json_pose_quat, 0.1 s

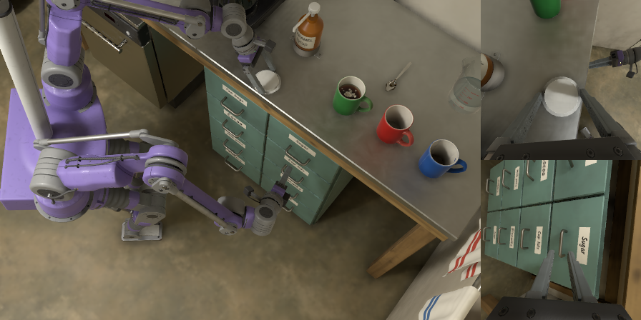R 583 -120 275, 43 77 -47, 34 34 87, 26. L 525 91 527, 40 -21 -89, -46 -89 0, 78. Camera 370 -714 1827, 4 39 -92, 100 -8 1
{"right": {"position": [0.583, -0.120, 0.275], "rotation": [0.095, 0.270, 0.814, 0.505], "gripper": 0.026}, "left": {"position": [0.525, 0.091, 0.527], "rotation": [0.057, 0.945, -0.232, 0.224], "gripper": 0.078}}

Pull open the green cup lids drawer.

{"left": {"position": [0.526, 0.091, 0.528], "gripper": 0.075}}
